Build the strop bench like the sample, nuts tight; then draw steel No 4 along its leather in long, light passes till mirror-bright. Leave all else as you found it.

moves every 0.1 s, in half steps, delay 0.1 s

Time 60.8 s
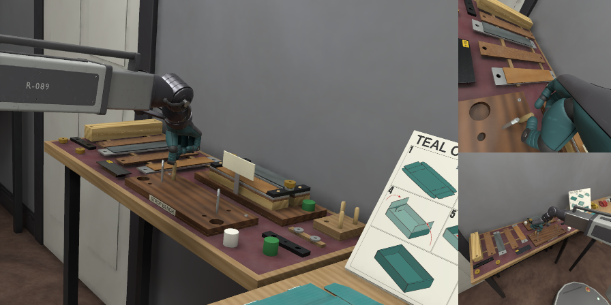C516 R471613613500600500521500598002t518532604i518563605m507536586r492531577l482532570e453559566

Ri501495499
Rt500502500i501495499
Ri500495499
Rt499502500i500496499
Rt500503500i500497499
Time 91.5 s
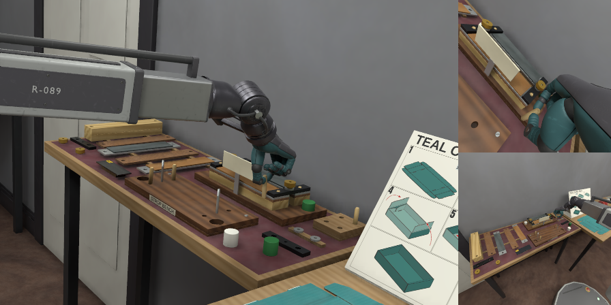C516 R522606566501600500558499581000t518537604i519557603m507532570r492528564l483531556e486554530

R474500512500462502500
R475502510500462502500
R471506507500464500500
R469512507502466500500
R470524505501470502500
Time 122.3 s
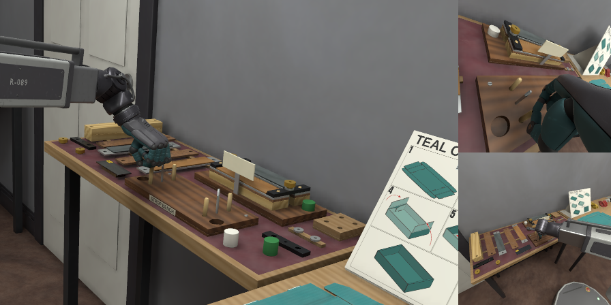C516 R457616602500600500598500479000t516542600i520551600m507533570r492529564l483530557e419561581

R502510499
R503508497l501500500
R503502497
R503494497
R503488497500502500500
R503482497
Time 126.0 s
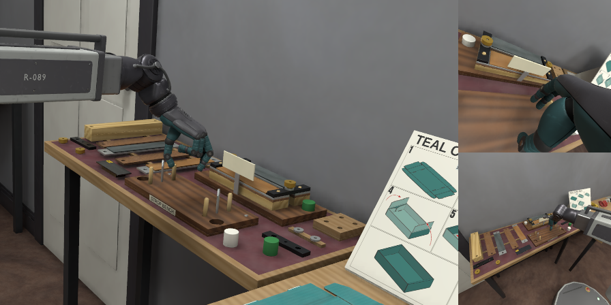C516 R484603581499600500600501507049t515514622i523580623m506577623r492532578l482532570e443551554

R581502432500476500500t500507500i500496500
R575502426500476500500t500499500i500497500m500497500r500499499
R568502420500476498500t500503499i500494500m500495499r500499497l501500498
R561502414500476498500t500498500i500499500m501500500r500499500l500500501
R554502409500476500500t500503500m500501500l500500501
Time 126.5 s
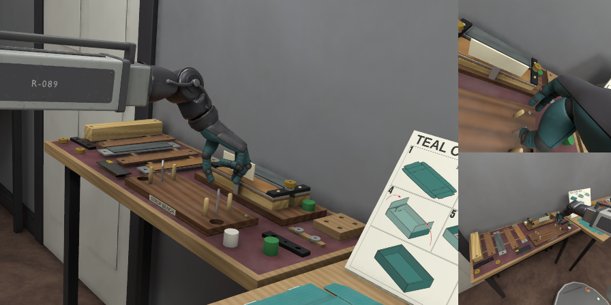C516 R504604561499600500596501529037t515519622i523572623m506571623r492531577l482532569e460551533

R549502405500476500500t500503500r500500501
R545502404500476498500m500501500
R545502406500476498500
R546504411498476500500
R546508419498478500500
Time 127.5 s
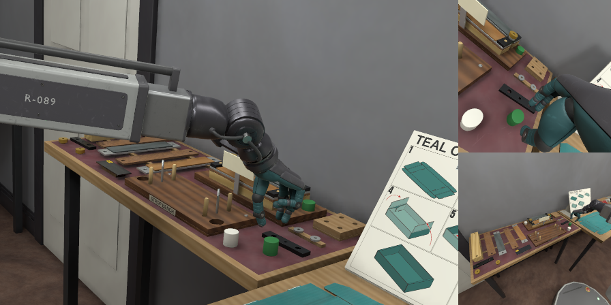C516 R525609523500600501579500562036t516522622i523573623m506573623r492531578l482532570e481557498

R502506499
hold
hold
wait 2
R501512511
R503526521
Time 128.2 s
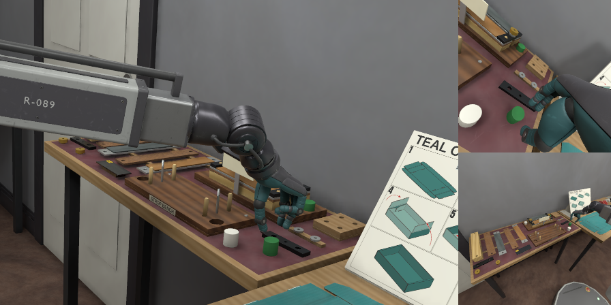C516 R525611523500600500579500561036t516522622i523573623m506573623r492531578l482532570e481558498

R503536521
R502542515
R502536507
R502526500
hold
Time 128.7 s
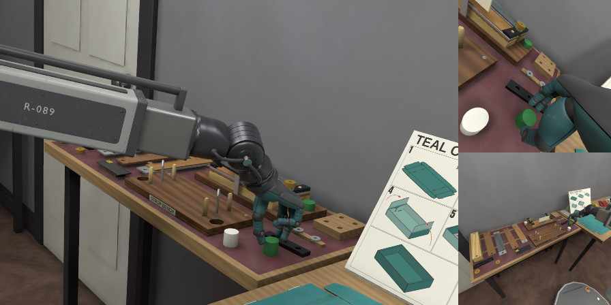C516 R525620527500600500579500561036t516522622i523573623m506573623r492531578l482532570e482565501

R500504498
hold
R502500500t499503500i500495500m500496500
Rt499505500i500494500m500495500
Ri500494500m500495500
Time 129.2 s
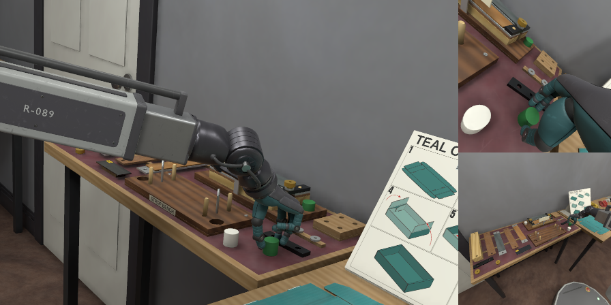C516 R525621527500600500579500561030t515524622i523570623m506570623r492531578l482532570e482566501

Rt500504500i500494500m500495500
Rt500504500m500495500
Rt501502499i500498499m500499499
Rt501509498i500496499m500497499r500499497l501500499
Rt502514495i499493498m500495497r500499496l501499496
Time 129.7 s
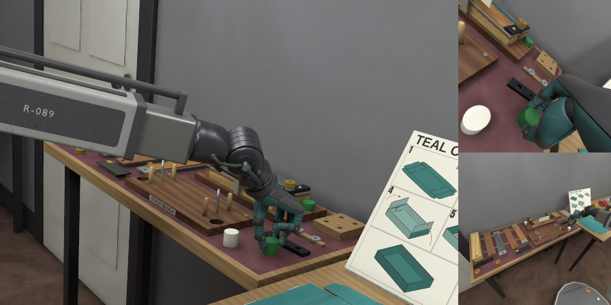C516 R525621527500600500579500561025t515527622i524566623m506567623r492531578l482532570e482566501

Rt502515495i499492498m500494498r500499496l502499496
Rt501515495i499490498m499492497r500499496l502499496
Rr500499496l502500496
Rr500499496l501499496
Rm500493498r500499496l501499496
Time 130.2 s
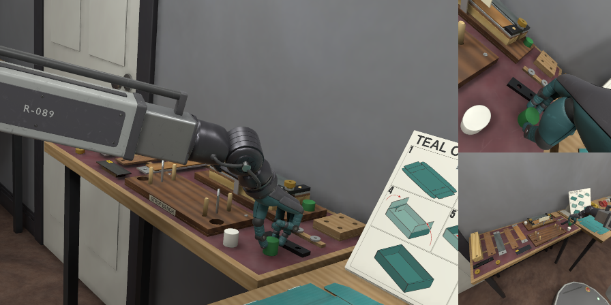C516 R525621527500600500579500561022t515528621i525565623m506566622r492529572l484531563e482566501

R500494500r500499496l500499496
R500480500t502515496r500499496
R497464505r500499496
R491450512r500499496l500501499
R480444528500504502500
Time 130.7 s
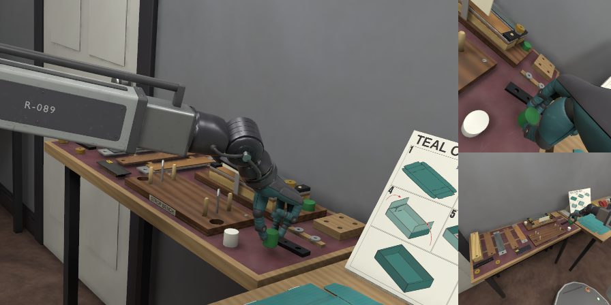C516 R524614528500600500579500561022t514528622i525565623m506565623r492528567l483530559e481560502

R467442547500506502500
R458450566500506500500i498491498r500501498l501501499
R455462579500508500500
R455474588500508500500
R456484592500508500500t503515495r499501497
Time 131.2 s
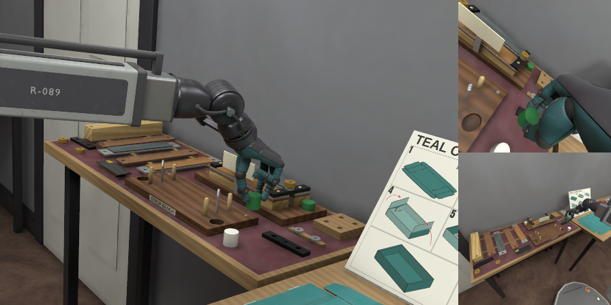C516 R513602546500600499583501556022t514528622i524565623m506565623r492528565l484531557e469550518

R456490592502508500500
R454494591502510500500
R450498590500510500500
R447500588500508500500
R440500582502508500500
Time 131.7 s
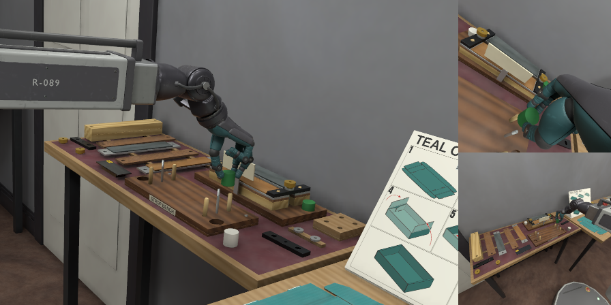C516 R500601571500600499588500548022t515528622i524566623m506565623r492529564l483531556e457549539

R433502576501510502500
R426502570501508502500
R422500565502508500500
R419500560502508500500
R417500557500508500500
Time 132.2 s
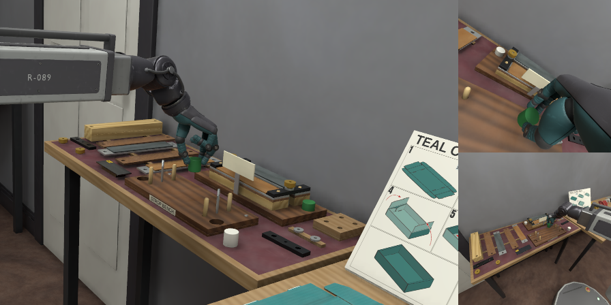C516 R479601590500600500591500541022t515528622i524566623m506565623r492529564l483531556e439549556

R415502557500510502500
R417504559501510502500
R423510559501508502500
R429520558500506502500
R446532550500506502500
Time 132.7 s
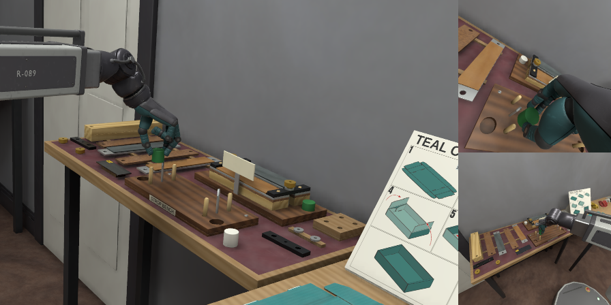C516 R457603606500600499594500533022t515528622i524566623m506565623r492529564l483531556e421551571

R466544535
R483546518502502500500t501515495i498490498m500494498l500500501
R494536507
R500524500
hold
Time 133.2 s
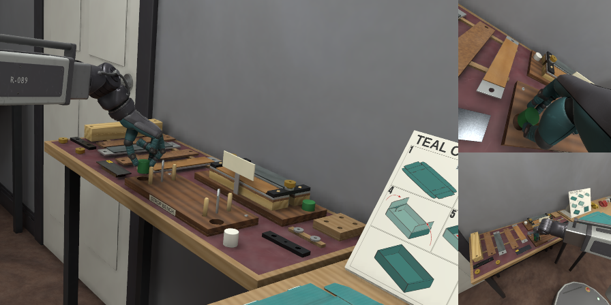C516 R451613611500600500595500531022t515528622i524566623m506565623r492529564l483531556e417559576

hold
hold
R502502499
R502506499501500502500
R502510499503500503500
R502510499506500501500
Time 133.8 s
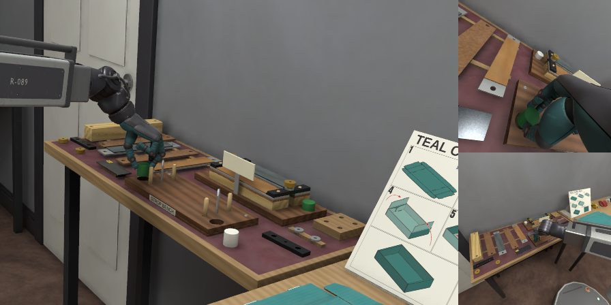C516 R451615611499600501595501531022t515528622i524566623m506565623r492529564l483531556e417560575

R502510499504500501500
R502508499
R502506499
R502504499
R502504499
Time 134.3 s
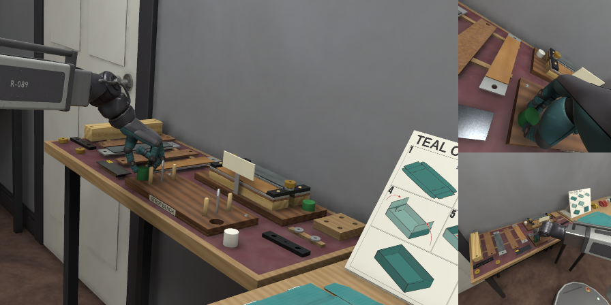C516 R451617611499600503595500531022t515528622i524566623m506566623r492529564l483531556e417562575

R502504500
R502504500
hold
R500502498
R502504499
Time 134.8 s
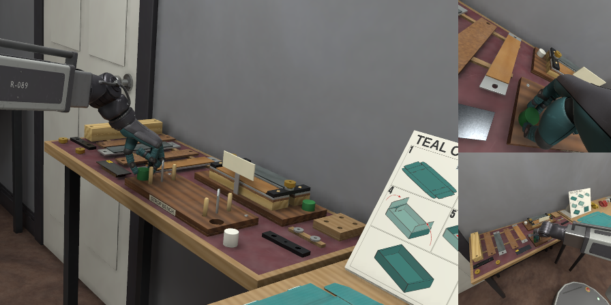C516 R451618611499600503595500531022t515528622i524566623m506566623r492529564l483531556e417563575

R502508499
R502510499
R502510499
R502506499
R502504499
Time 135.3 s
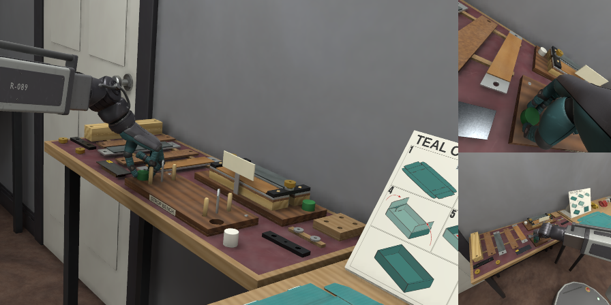C516 R451620611499600503595500531022t515528622i524565623m506565623r492529564l483531556e417564575

hold
hold
R502500499
hold
hold
hold
R502500499
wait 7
Rt501513497i498491498m500495499r500500499
Rt500505499i499496500m500498500
Rt500499500i500501500m500500499r499500500l499500500
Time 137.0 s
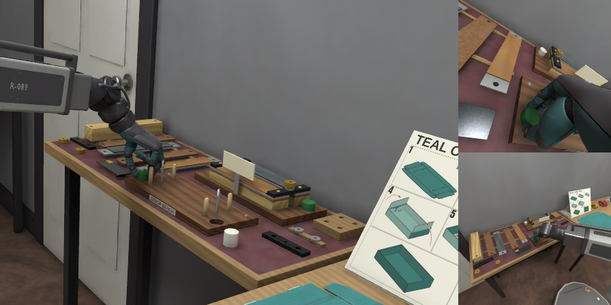C516 R451620611499600503595500531023t514527622i523566623m506566623r492529564l483531556e417564575

Rm500501500r499500500l499500500
Ri500501500r500500499l501500500
Rt500499500i500501500m500501500r501500500l501500500
Rt500498500i500503500m500503500l501500501
Rt500496500i500505500m500505500r500500501
Ri500504500m500504500r500500502l500500502
Rt500499500i500503499m500502500r499501505l500500505
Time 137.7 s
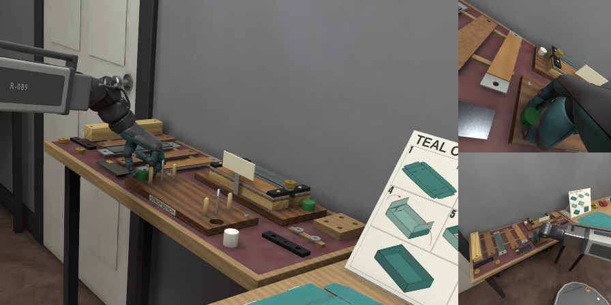C516 R451620611499600503595501531032t514523622i524571624m506570623r492529565l482531557e417564575

Ri500501499r499501506l500500506
Ri500500499l500501509
Rr500501503l500501505
Rr500501503
R500500498r500501503l500501502
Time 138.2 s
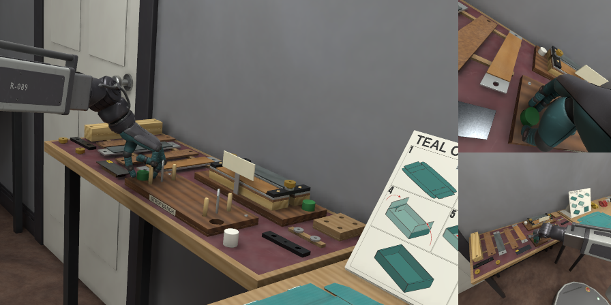C516 R451620611499600503595500531034t514523622i524572623m506571623r491530573l482532565e417564575

R500488498r500501503l500501502
R500470498r500501503l500501502
R490456491r500500503l500500504
R476450479
R468458471
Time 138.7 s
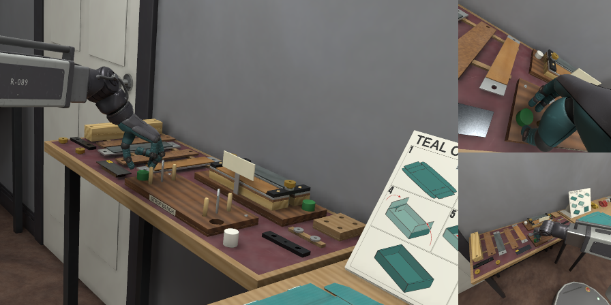C516 R448611609499600503595500531034t514523622i524572623m506571623r491531578l482532569e414557572

R468472471
R478486480
R494494492
hold
hold
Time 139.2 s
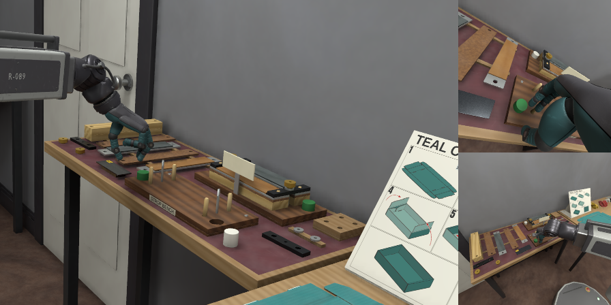C516 R443607605499600503595500531034t514523622i524572623m506571623r491531579l482532570e410554568

R502500499
B499503500
B498508500
B497515500
B495522500
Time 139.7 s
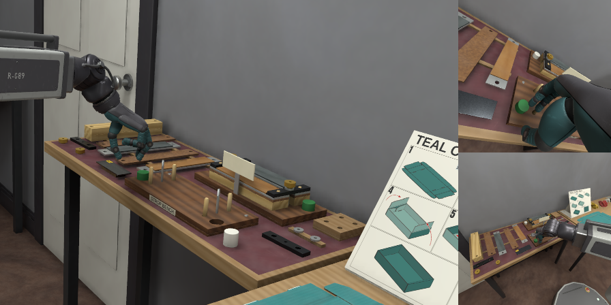C516 R442607607498600503595501531034t514523622i524572623m506571623r491531579l482532570e408554571

B494528500
B492534500
B491539500
B490544500
B489548500
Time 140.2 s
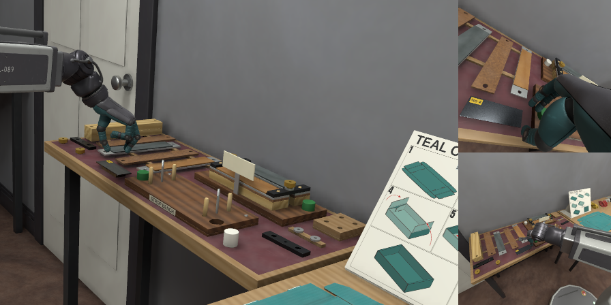C516 R431607624499600503595500531034t514523622i524572623m506571623r491531579l482532570e397554587

B489551500
B488553500
B488555500
B487556500
B487555500
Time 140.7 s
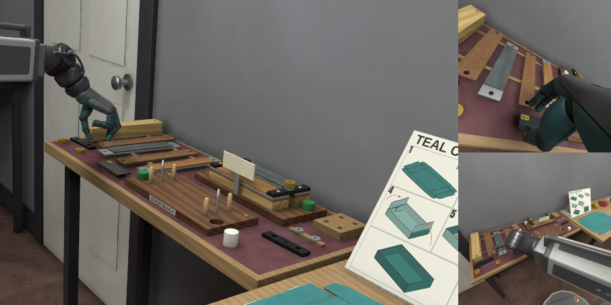C516 R414607648499600503595500531034t514523622i524572623m506571623r491531579l482532570e381554612

B488554500
B489551501
B489549501
B489546500
B491541500
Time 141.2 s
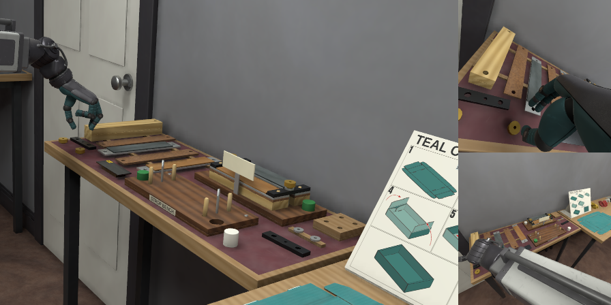C516 R397607674499600503595500531034t514523622i524572623m506571623r491531579l482532570e365554635

B492535500
B493530500
B494524500
B496518500
B498511500
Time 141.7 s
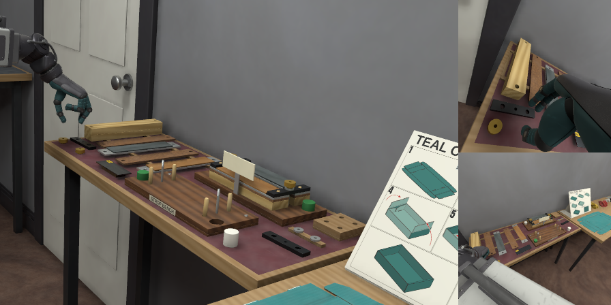C516 R389607684499600503595500531034t514523622i524572623m506571623r491531579l482532570e356554647

hold
hold
hold
hold
R503500503500498500500t501499500i500501500m500501500
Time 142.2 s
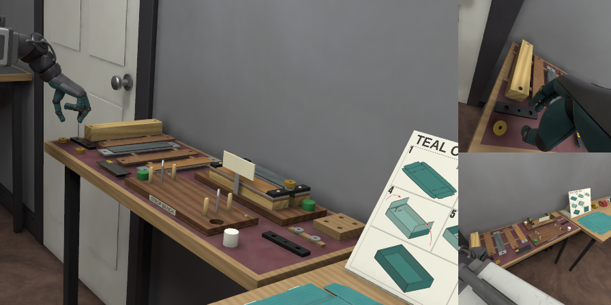C516 R389607685499600503595500531034t514523622i524572623m506571623r491531579l482532570e355554648

R511500507500488500500t501496500i500504500m500505500
R517498513500476500500t500492500i500508500m500508500
R526498519500462500500t500490500i500510500m500510500
R532498527500452498500t500490500i500509500m500509500
R538496530500446498500t500494500
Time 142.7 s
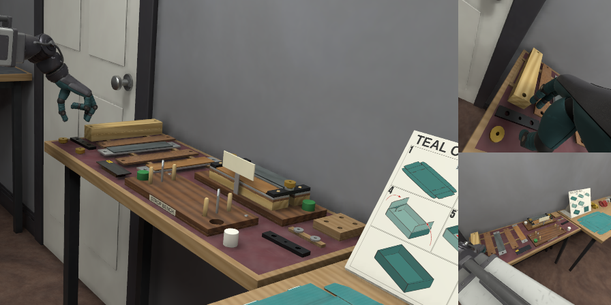C516 R393607690498600502583500555054t515513622i524582623m506582623r491531579l482532570e363554648

R541496533500440498500
R544496536502436499500
R544496536502436499500
R544496536502436499500
R542498536502436500500
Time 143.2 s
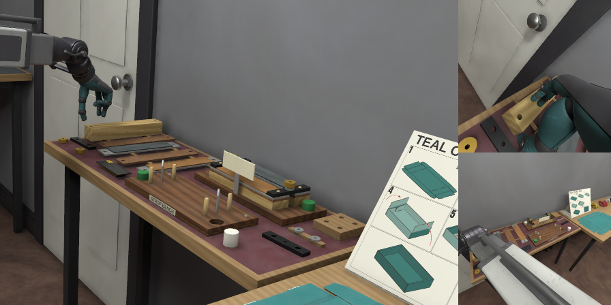C516 R404606699499600501540499592059t515511622i524584623m506585623r491531579l482532570e383554651

R542498536502436500500
R542496536502436500500
R542496536502434500500
R544498536502436500500
R542498536502440499500
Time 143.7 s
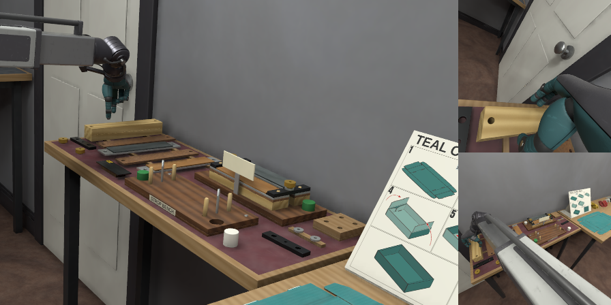C516 R415606709499600501481499598059t515510622i524584623m506585623r491531579l482532570e409554663

R537498532502442500500
R532496527502450500500
R528496521502460500500
R521498516502472500500
R514500510500480500500
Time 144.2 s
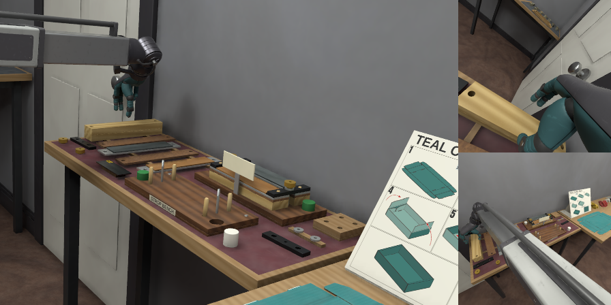C516 R423605716498600503442497582059t515510622i524584623m506585623r491531579l482532570e426554676

R507500504500490500500
hold
hold
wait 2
R500514498
R499530496
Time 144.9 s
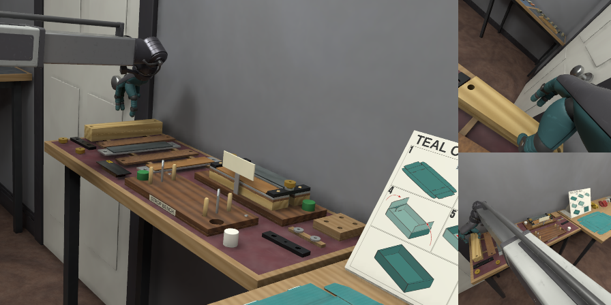C516 R424606717498600502439497579059t515510622i524584623m506585623r491531579l482532570e428555678

R499540496
R501542496
R501534496
R500522498
R500512498
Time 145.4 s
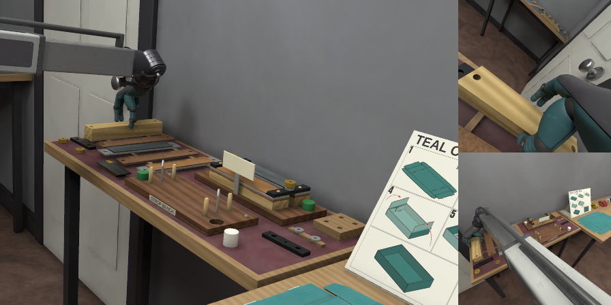C516 R423615716498600502439497579059t515510622i524584623m506585623r491531579l482532570e428563677

hold
hold
Rt500502500i500496500m500498500
Rt500505500i500492500m500495500
Rt500509500m500492500
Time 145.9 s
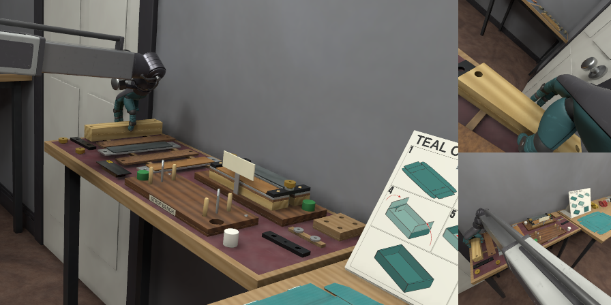C516 R423617716498600502439497579055t515512622i524581623m506583623r491531579l482532570e427564677

Rt500509500i500494500m500495500
Ri500500501m500495500
Rt500501499i500498500m500497499r500500499
Rt501512497i499491499m500491498r500499496l501500498
Rt502523494i499484498m500486496l502499496
Rt503528492i499485498m500485496r500499496
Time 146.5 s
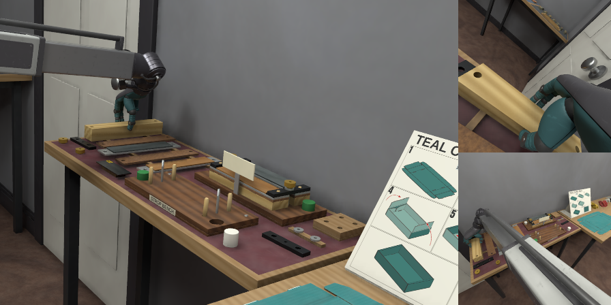C516 R423617716498600502439497579046t515516622i524577623m506577623r491531577l482532569e427564677

Rt503530491i498483498m499484496r500499496l502499496
Ri498483497m499484496r500499496l501499496
Rr500499496l501499496
Rr500499496l501499496
R502496499r500499496l501500497
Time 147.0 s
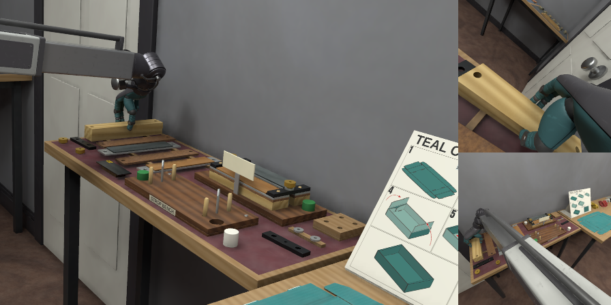C516 R423617716498600502439497579044t515517622i523576623m506576623r492529571l484530562e427564677

R503486497t503530491r500499496l501500497
R506474491500504500500r500499496
R515470473500510500500
R525470451500516500500r500500496l500501499
R536472431500524500500
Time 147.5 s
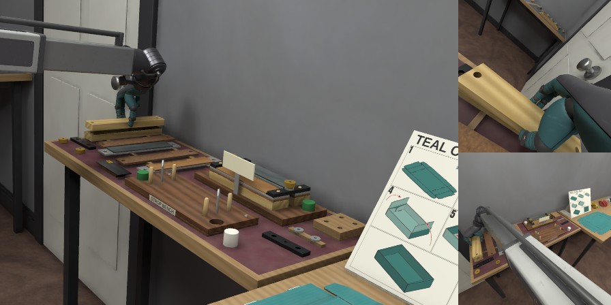C516 R426611711498600502444497583044t515516622i523576623m506576623r492528567l484530558e428559671

R542474418500528500500
R546474409500532500500
R549474407500534500500
R549474407500532502500
R549474407500532500500
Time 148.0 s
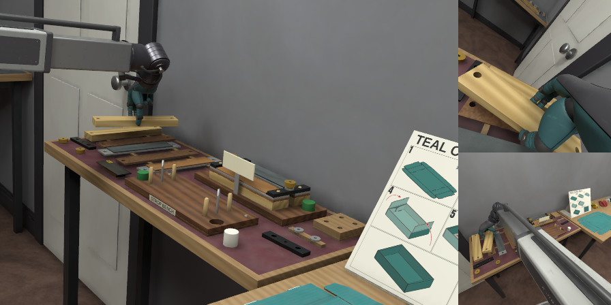C516 R437605690499600503468497595044t515516622i523576623m506576623r492528565l483531557e431553645

R549474407498534500500
R547474407498534500500
R549476407500532500500
R549474407500532500500
R549474407498532500500
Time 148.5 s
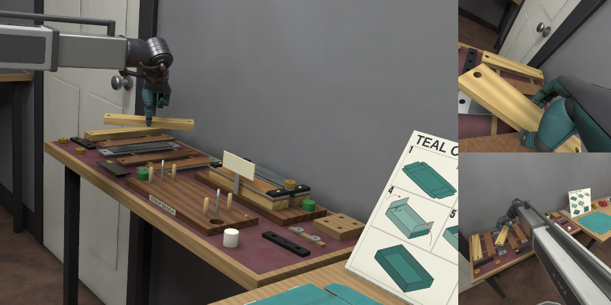C516 R450598665500600504498496600044t515516622i523576623m506576623r492528565l483531557e433547620

R546474409498532500500
R549476407500534500500
R549476407500534500500
R549476407498532500500
R549478407498532500500
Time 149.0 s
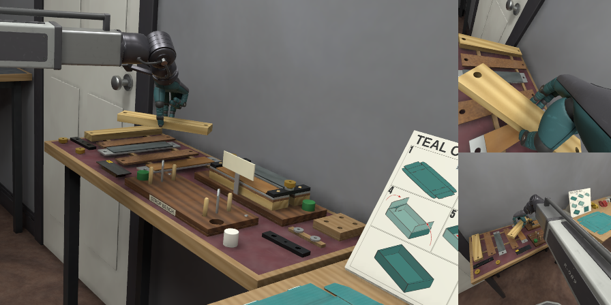C516 R462591640501600504529496596044t515516622i523575623m506576623r492528565l483531557e435542599

R549482407498534500500
R551486406498534500500
R551490406500534500500
R551496406500534500500
R549508407498534500500
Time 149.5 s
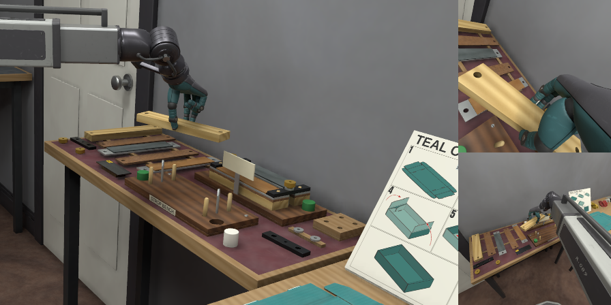C516 R475587614501600503558497582044t515516622i523575623m506576623r492528565l483531557e438539581

R548520409498532500500t502531491r500501498
R543538420498528500500
R536554433498524500500
R524562455498518500500t502530491i499484498r500500498
R514560477498510500500
